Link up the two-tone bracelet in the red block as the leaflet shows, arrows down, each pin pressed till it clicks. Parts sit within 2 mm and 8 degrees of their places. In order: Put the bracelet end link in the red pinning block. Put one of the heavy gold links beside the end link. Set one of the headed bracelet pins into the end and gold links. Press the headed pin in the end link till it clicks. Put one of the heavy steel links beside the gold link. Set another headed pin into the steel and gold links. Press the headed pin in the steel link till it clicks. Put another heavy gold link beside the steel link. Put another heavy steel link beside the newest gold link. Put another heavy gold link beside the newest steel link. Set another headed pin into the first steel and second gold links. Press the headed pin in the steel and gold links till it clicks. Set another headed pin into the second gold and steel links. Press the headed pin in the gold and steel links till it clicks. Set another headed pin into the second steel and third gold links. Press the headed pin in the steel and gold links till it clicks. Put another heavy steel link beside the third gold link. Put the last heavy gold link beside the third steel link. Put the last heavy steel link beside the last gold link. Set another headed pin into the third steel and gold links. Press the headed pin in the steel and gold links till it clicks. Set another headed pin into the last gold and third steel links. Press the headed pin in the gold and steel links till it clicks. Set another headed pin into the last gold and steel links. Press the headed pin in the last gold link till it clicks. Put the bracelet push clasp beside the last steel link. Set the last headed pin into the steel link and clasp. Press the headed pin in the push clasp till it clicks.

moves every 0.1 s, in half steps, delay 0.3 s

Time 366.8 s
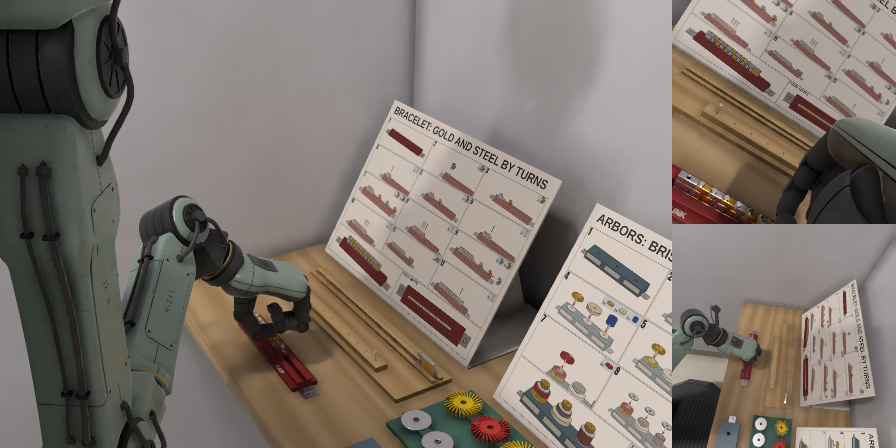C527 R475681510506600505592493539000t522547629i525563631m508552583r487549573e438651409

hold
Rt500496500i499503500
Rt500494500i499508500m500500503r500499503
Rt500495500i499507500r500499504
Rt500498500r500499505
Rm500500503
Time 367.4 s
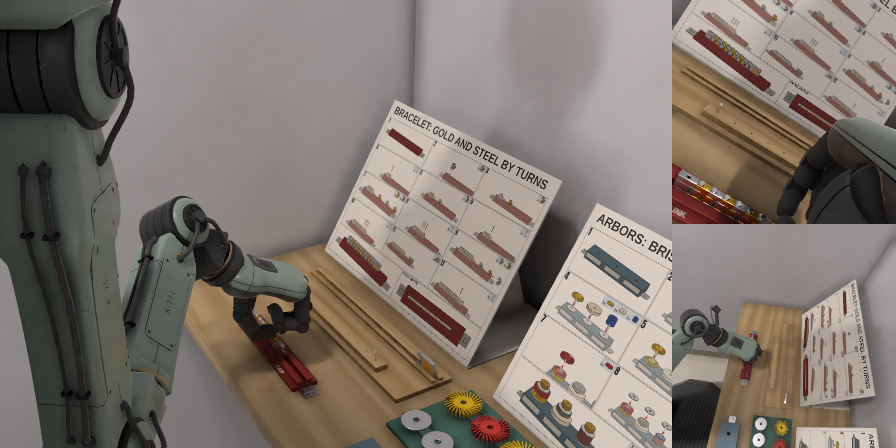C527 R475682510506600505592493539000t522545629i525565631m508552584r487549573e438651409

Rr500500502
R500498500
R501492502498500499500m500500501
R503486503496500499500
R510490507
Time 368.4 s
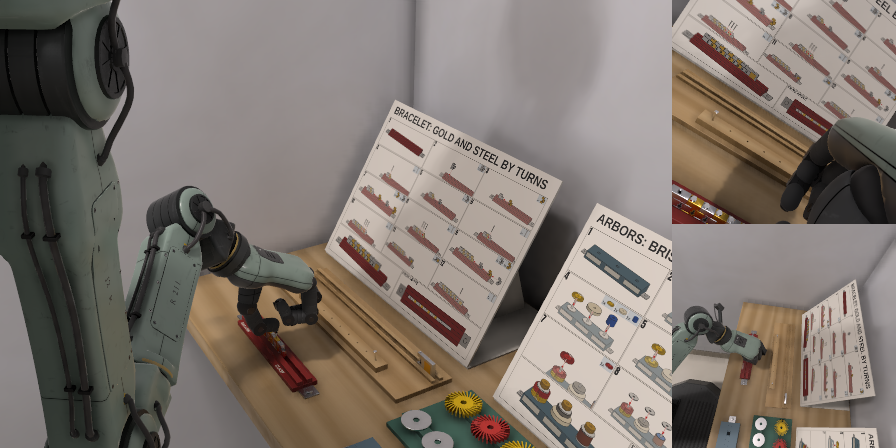C527 R478679512506600503592493539003t522541629i524572631m508552589r487548579e439652413

R500514500
R500514500
R500518500
R499520498t500497502
R499518498t500496503
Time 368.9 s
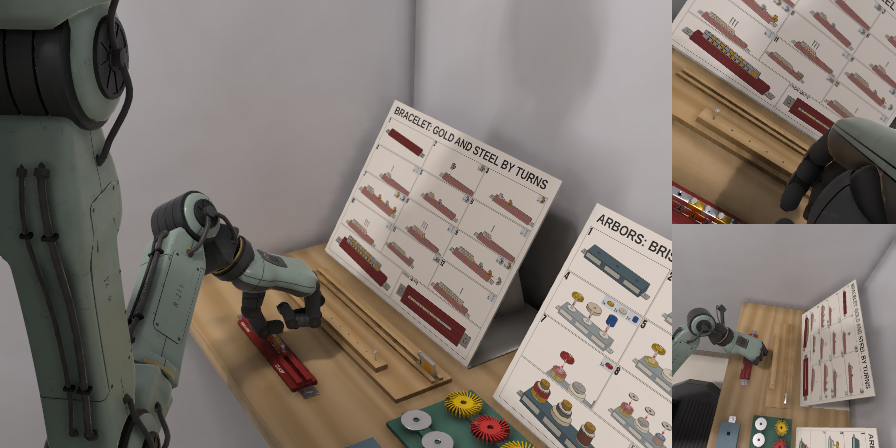C527 R479682512506600503592493539000t522543627i524572631m508552589r487548579e439652413

R500516500t500495504
Rt500495504
Rt500495504
Rt500495504
Rt500494505
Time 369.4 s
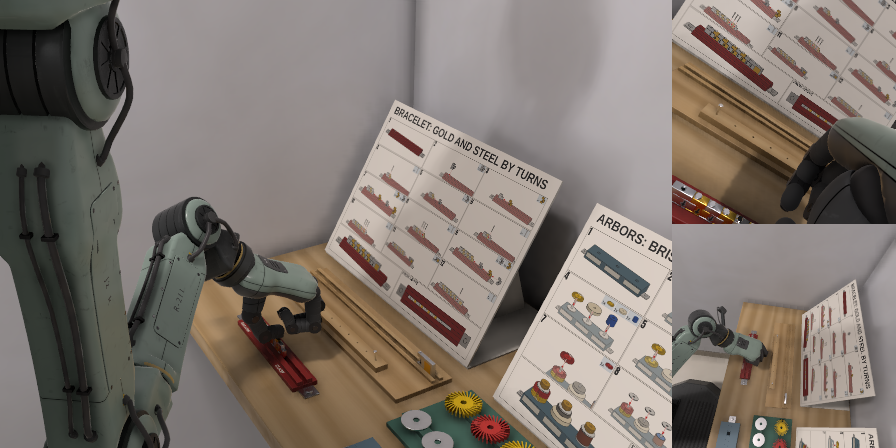C527 R479684512506600503592493539000t522543627i524572631m508552589r487548579e438652412

R502506499
R507488496
R521470492
R550468484t500498501
R576476475t500503498
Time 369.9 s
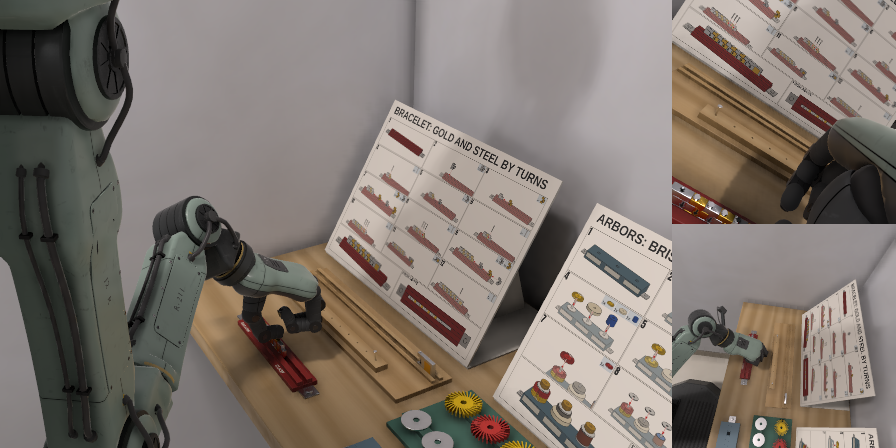C527 R479683512506600503592493539003t523540629i524572631m508552589r487548579e438652412

R589482469499498498500t500504497
R591484469499498498500
R585486470
R578490474
R557504480499498498500
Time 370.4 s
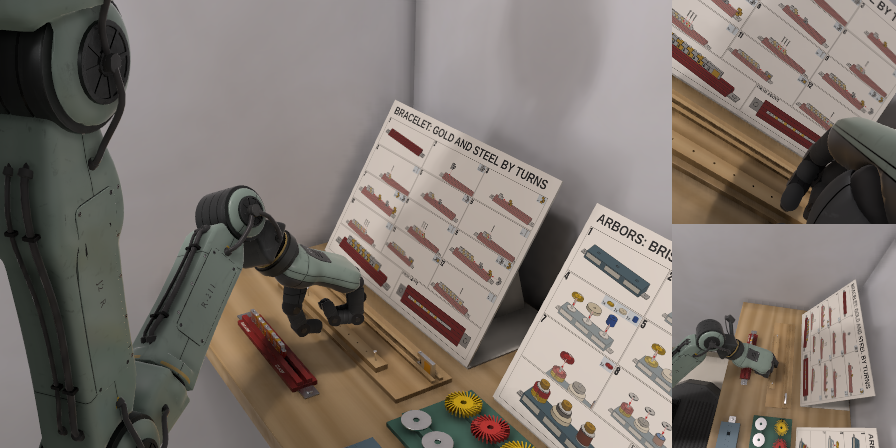C527 R496677506506600503591494540004t522540630i524572631m508552589r487548579e438652413

R534514488
R515512494
hold
hold
hold
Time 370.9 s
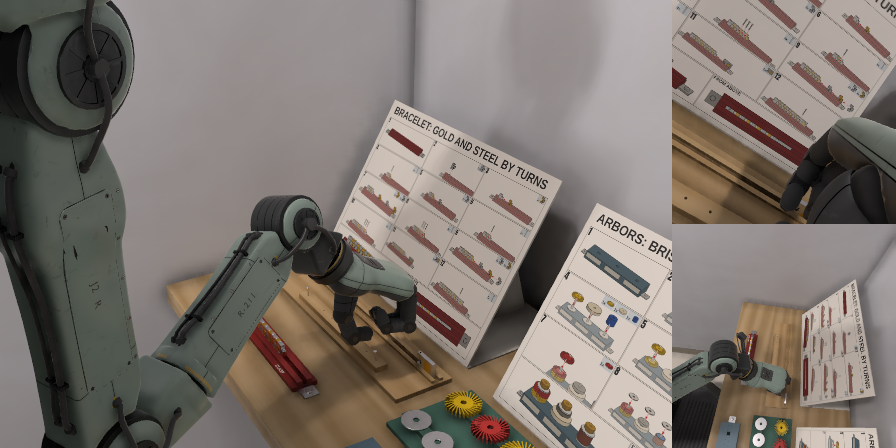C527 R512677501506600503591494541003t522540629i524572631m508552589r487548579e438652416

R499516502
R497532503
R498534501
R499526498
R499516498
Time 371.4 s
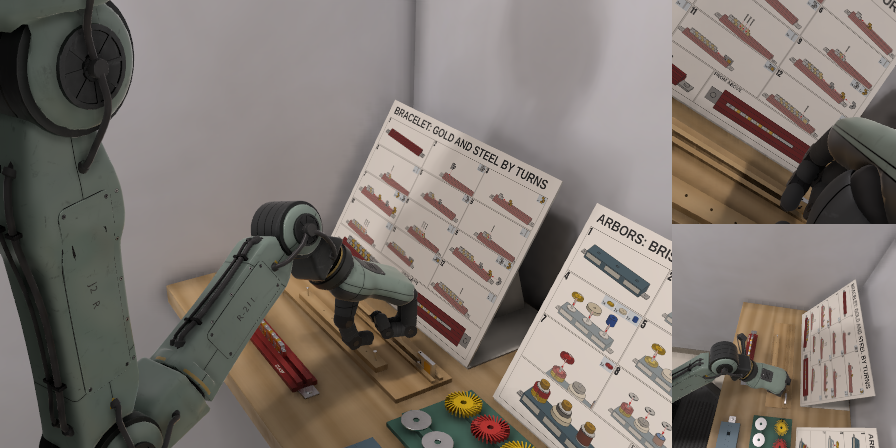C527 R512679501506600503591493541003t522540629i524572631m508552589r487548579e438652415

hold
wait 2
Rt500502500i500496500
Rt500504500i500494500
hold
Rt500504500i501494500
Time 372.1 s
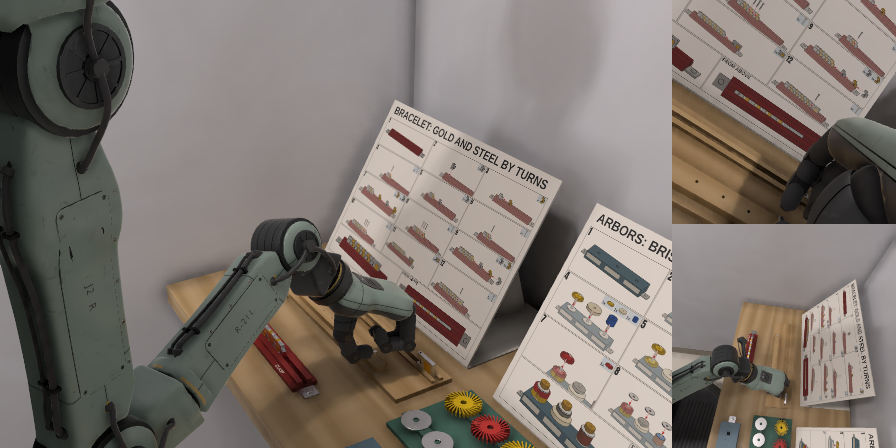C527 R511684501506600503591493541003t522540629i524572631m508552589r487548579e436652413

Rt500504500i501495500
Rt500504500
R500486500t500501499i500499499
R498466501t500502498i500497498
R478456504t501503497i501495497m500500497r500501497
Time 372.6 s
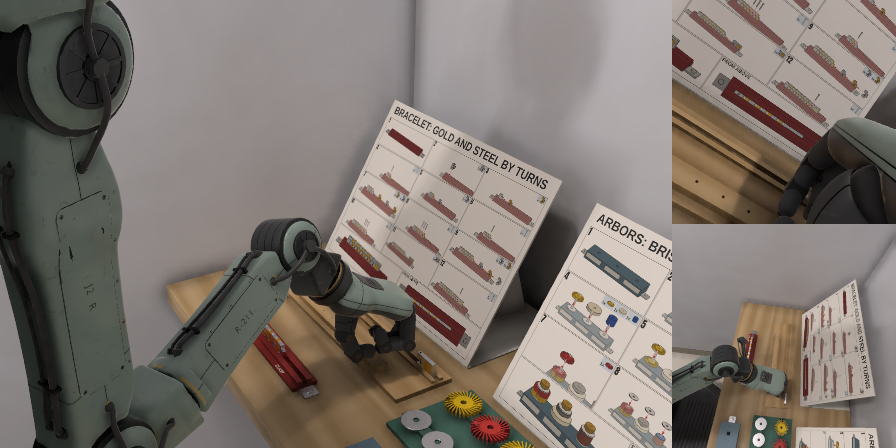C527 R511684501506600503591493541000t522545629i525565631m508552589r487548579e436652413

R441464512500502500500r500500497
R413476516m500500496r500500496
R405484516500502500500t500504499m500500497r500500497
R405488518m500500497
R409490517m500501498r500501498
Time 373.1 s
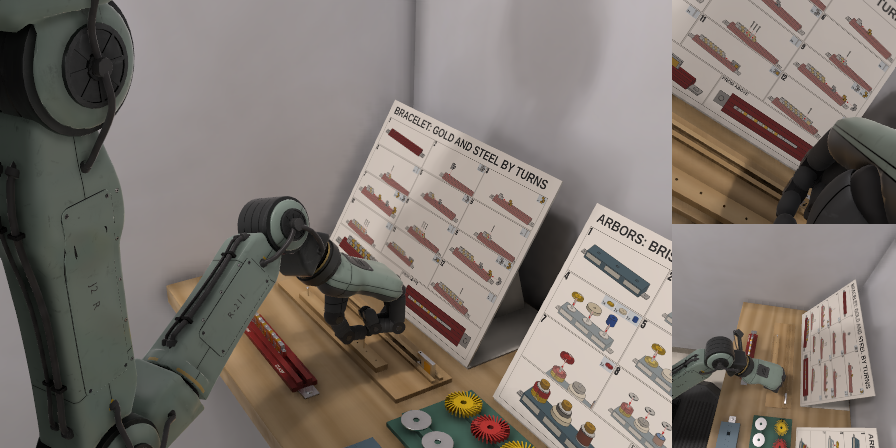C527 R506676502507600503591493540000t523546628i526562630m508552587r487549577e437652413

R423494515499500502500
R443500510
R464502506
R484502502
hold
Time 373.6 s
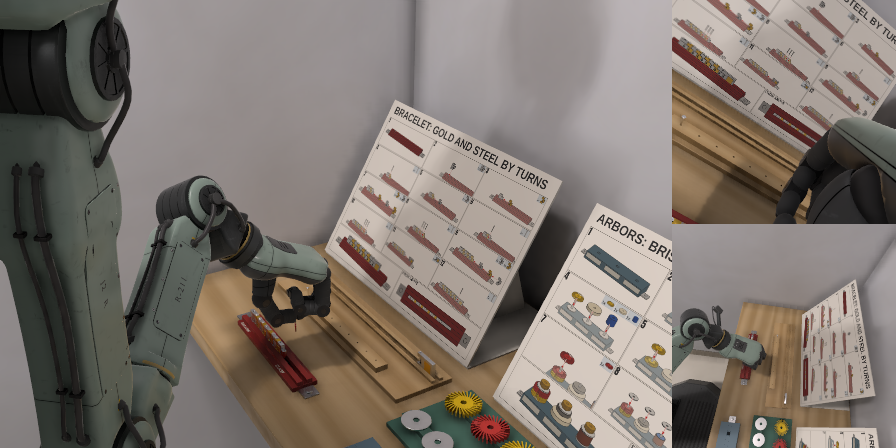C527 R481673506508600503592492539000t523547629i526562631m508553583r487549573e438652411

R500502500501500502500
hold
R500500500
R502504499502500499500
R501514498504500499500
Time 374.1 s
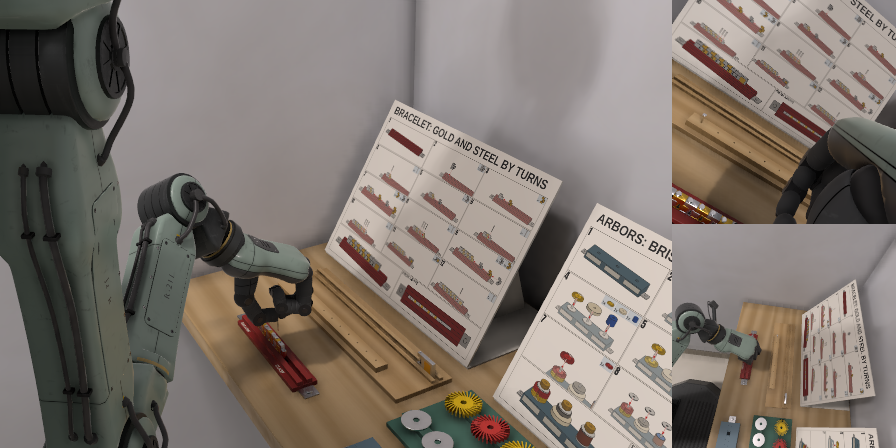C527 R477673507507600503592493539000t523547629i526562631m508553583r487550573e438652411

R501520498504500499500
R502518499
R502514499
R500510500
R500506500
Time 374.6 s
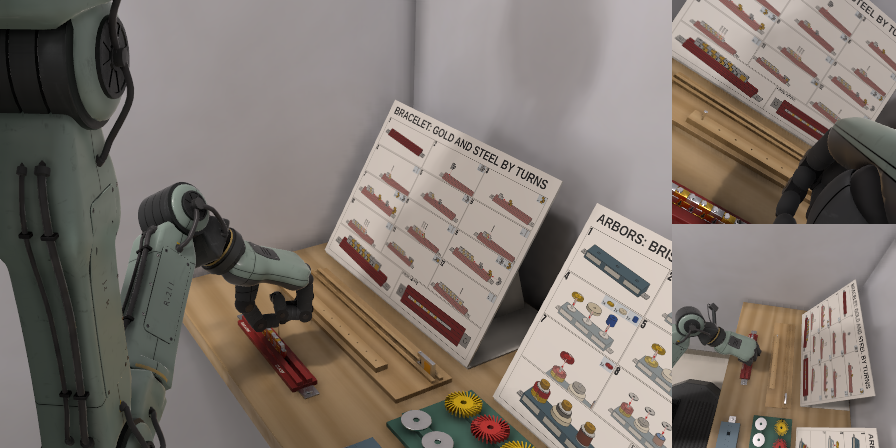C527 R477676507507600505592492539000t523547629i526562631m508553583r487550573e438651408

R500504500
R500504500
hold
hold
hold
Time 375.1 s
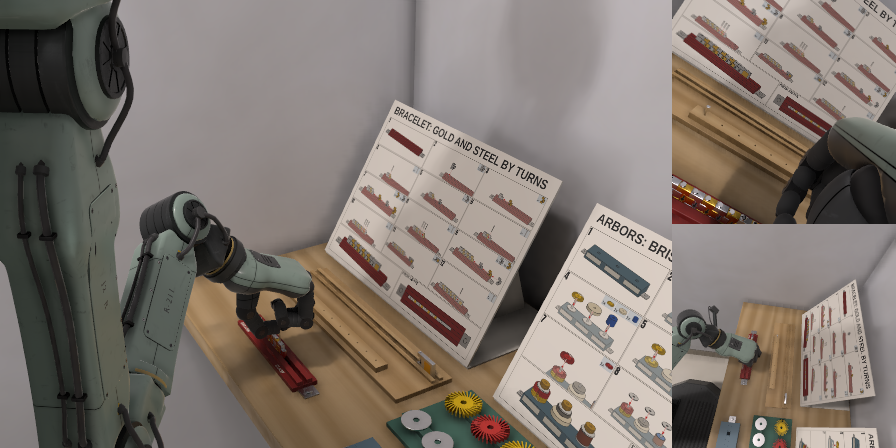C527 R477678507507600505592492539000t523547629i526562631m508553583r487550573e438651407

hold
R500502500
R499504498
R499506498
R500508500
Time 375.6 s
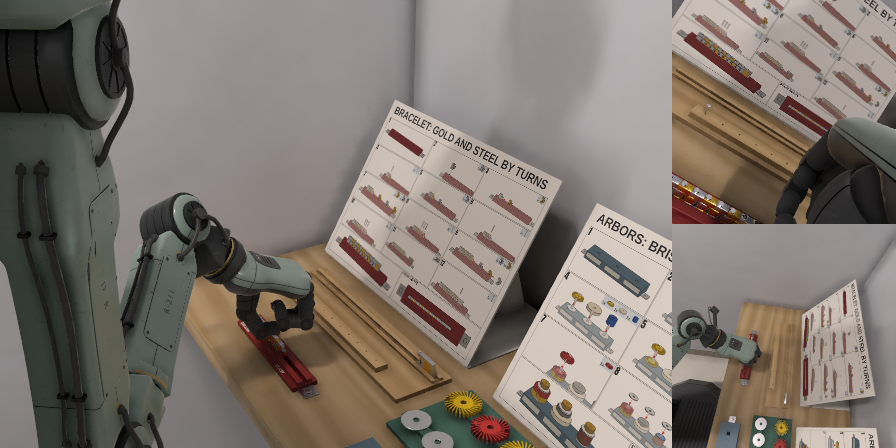C527 R477679507507600505592491539000t523547629i526562631m508553583r487550573e438651407

R500510500
R500510500
R500510500
hold
R500502500
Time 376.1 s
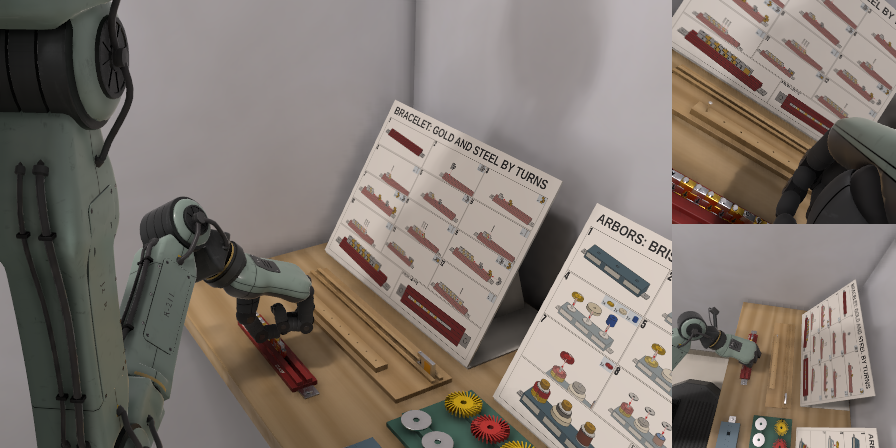C527 R477680507507600505592491539000t522547629i526562631m508553583r487550573e438651406

hold
Rt501503499i500497499
Rt500501500i500499500
Rt500499500i500501500
hold
